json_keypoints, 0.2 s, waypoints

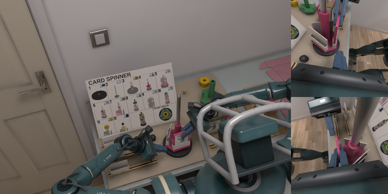R 402 20 151, -2 71 -70, 100 3 0, 6. L 378 119 118, 1 -79 -61, -100 0 -1, 0. Base. Camera -299 335 1202, 67 -15 -73, -29 -96 -6
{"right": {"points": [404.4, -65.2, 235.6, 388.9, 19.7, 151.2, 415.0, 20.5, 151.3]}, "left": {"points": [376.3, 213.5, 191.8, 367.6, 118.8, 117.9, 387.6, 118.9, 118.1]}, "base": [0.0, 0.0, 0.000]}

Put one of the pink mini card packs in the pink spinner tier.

{"right": {"points": [405.3, -65.2, 235.9, 383.1, 19.3, 151.5, 421.2, 20.8, 151.6]}}
